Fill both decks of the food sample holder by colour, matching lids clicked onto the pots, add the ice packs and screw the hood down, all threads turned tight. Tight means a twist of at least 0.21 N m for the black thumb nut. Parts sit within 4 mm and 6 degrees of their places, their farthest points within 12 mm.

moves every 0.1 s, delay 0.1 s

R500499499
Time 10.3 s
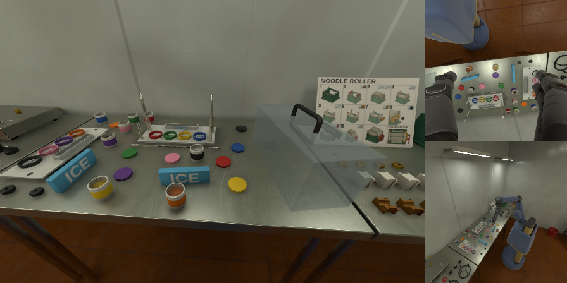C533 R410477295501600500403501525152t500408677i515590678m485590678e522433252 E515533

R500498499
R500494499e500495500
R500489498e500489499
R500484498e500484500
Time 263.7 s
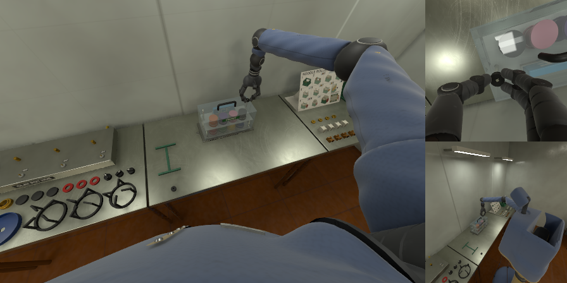C555 R558671455500600500401500513017t500479676i515518677m485520678e610562361 E498554

R497499498500549500500
R497499498500549500500
R497499498500549500500
R497499498500549500500e495511500
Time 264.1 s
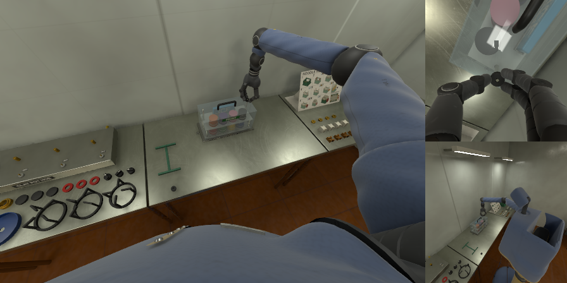C555 R557671454500600500429500571017t500479676i515518678m485520678e610567361 E498554

R497499498500548500500e494505502
R498499498500547500500
R498498498500547500500e494503503
R498499498500547500500e494500503
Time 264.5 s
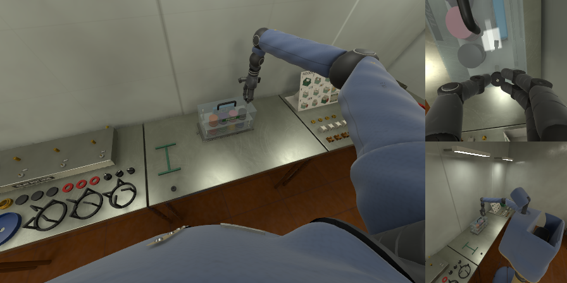C555 R557671454500600500503500600017t500480676i515519678m485521678e610570361 E498554

R498499499500542500500t500509497i500495498m500494498e494500502
R498498498500524500500t500502500i500499500m500499500
Rt500499500i500501500m500501500e494496504
R499498498t500497500i500502500m500502500
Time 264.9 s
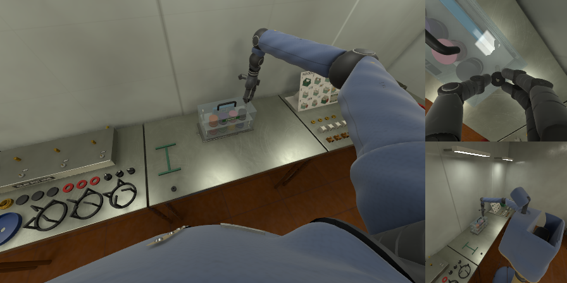C555 R556671454500600500548500588019t500480676i515520678m485522678e609569361 E498554

Rt500496500i500503500m500503500
Rt500494500i500506500m500505500
Rt500494500i500507500m500506500
Rt500495500m500503500
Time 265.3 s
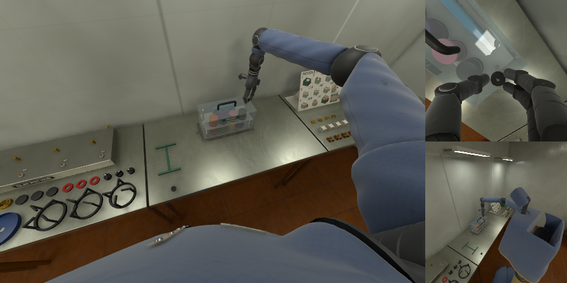C555 R556671454500600500548500587029t500474676i515525678m485526678e609567361 E498554

R499497499
R499497499500494499500i500501500e493494503
R499497499500476500500
R499497498500459500500
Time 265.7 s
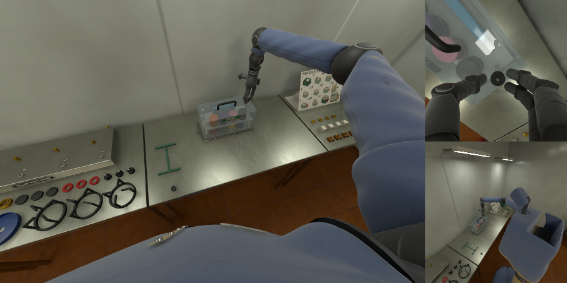C555 R556670454500600500541500591036t500471676i515529678m485528678e609565361 E498554

R500498498500452500500e495491502
R500499499500451500500
R500498499500451500500
R500498499500451500500e494489501
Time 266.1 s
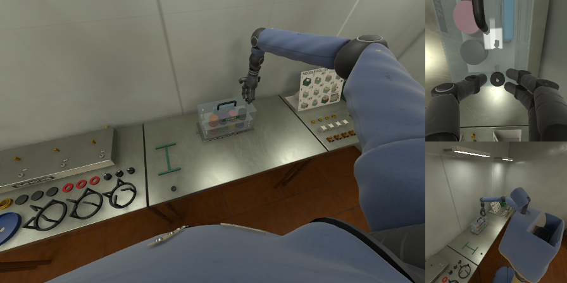C555 R557670454500600500471500596036t500471676i515529678m485528678e609561362 E498554

R500498499500450500500
R500498499500450500500
R500498499500451500500
R499498500500451501500e492487504
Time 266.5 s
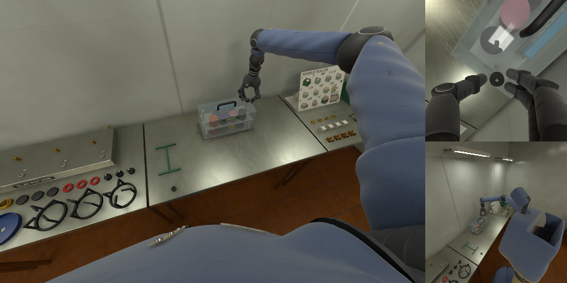C555 R557671454500600500414500550036t500470676i515529678m485528678e608556362 E498554

R499498500500450500500
R499498500500449500500
R498498500500449500500
R499498499500448500500
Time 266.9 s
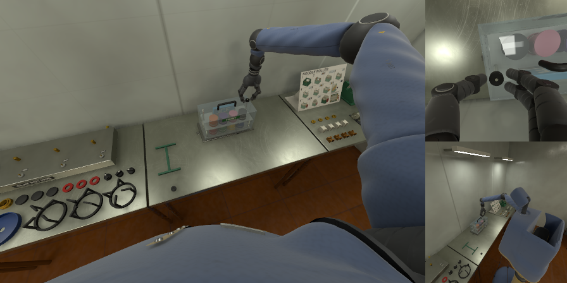C555 R557670455500600500401500487036t500470676i515529678m485528678e606549363 E498554

R499498499501448500500e489485503
R499498499501449500500
R498497499500448500500
R497498499500447500500
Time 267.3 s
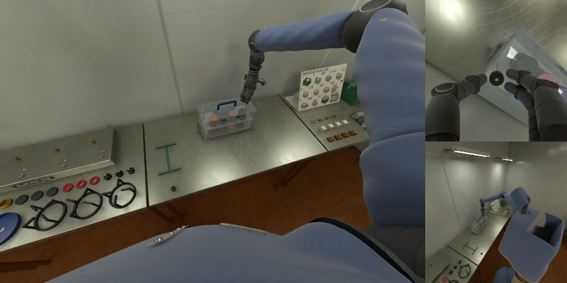C555 R557670455500600500447500415036t500470676i515529678m485528678e603542364 E498554

R497498499500447500500
R498499499500447500500e483487504
R498498499500446500500
R498498498500446500500
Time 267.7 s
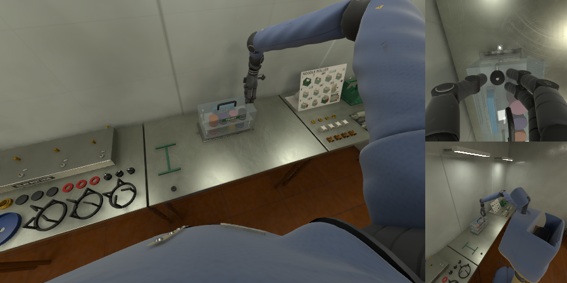C555 R556671455500600499524499403036t500470676i515529678m485528678e598535364 E498554

R498498498500446500500e482485502
R498498498501448500500
R498497498501451500500t500501500i500498500m500498500
R499498497500453500500t500502500e490497502
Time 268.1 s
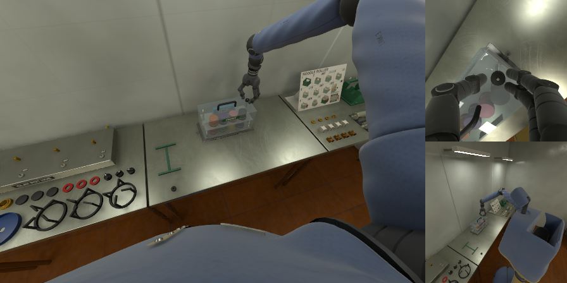C555 R556671455500600500586500450036t500470676i515529678m485528678e592526365 E498554

R499498498500453500500t500500501i500499500m500499500e496505502
R499500497500453500500t500503499i500497499m500497499e498507502
R500499497500453500500t500501500i500499500m500499500e498506502
R499498498500454500500t500504499i500497499m500497499e498506502
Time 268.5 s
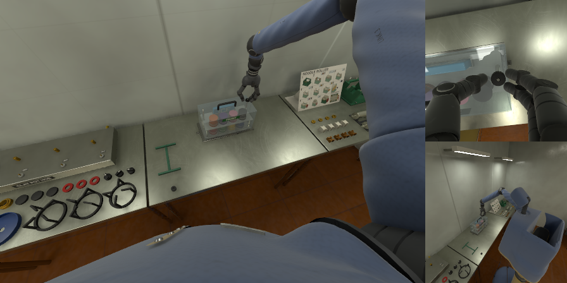C555 R556671455500600500598500519031t500472676i515526678m485526678e590523365 E498554

R499498498500468500500t500499500i500500501m500500501e498509503
R499499498500486500500t500504500i500496500m500496500
Rt500503501e503513502
R499498499i500495500m500495500
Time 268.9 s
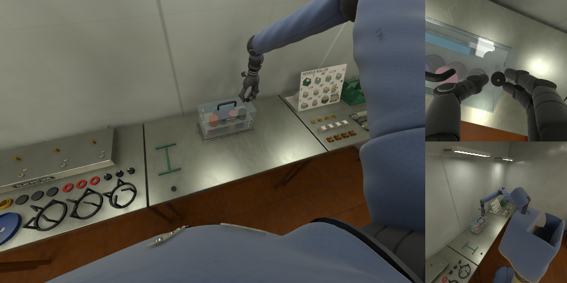C555 R556671454500600500584500555027t500475676i515524678m485524678e590523364 E498554

Rt500504500i500495500m500501500e502512502
R498499498500501500500t500505500i500501500m500501500e502515503
R498499498500514500500t500502500e508521502
R499499499500533500500t500507498i500492498m500492498
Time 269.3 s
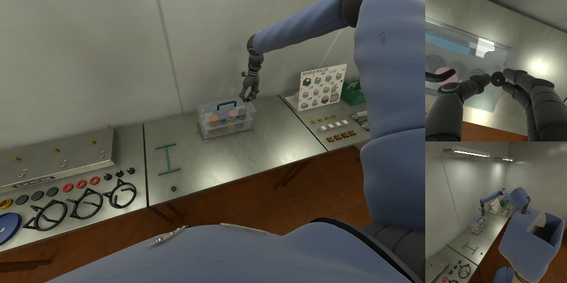C555 R556671454500600500585500552022t500479677i515523678m485524678e593527364 E498554

R500499499500545500500t500513494i500485495m500485495
R499499499500549500500t500520491i500480493m500480493
R499499499500551500500t500519491i500483494m500483494
R499498499500552500500m500485495
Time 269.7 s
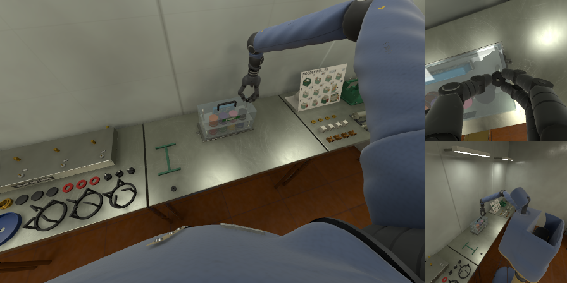C555 R556671455500600500599500487016t500481676i515519677m485520677e599535364 E498554

R498498498500553500500
R498498498499553500500
R499498498499553500500
R498498497500550500500e499515501
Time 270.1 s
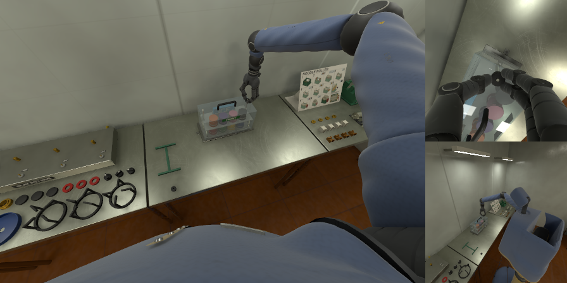C555 R556671455500600500560500420016t500481676i515519677m485519677e603543363 E498554

R498498497500545500500
R498498497500542500500
R497498498500544500500
R497498498500548500500e497515502
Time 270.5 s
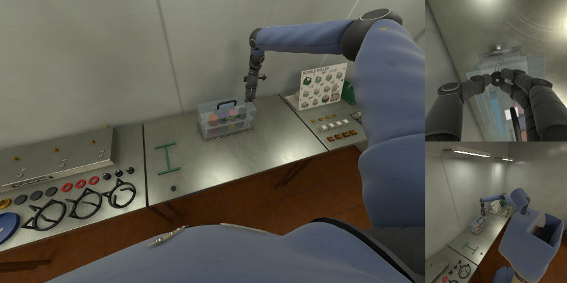C555 R557669455500600500495500400016t500480676i515518677m485518677e605547363 E498554

R498498498500550500500
R497498498500550500500
R497498498500550500500
R498498499500550500500
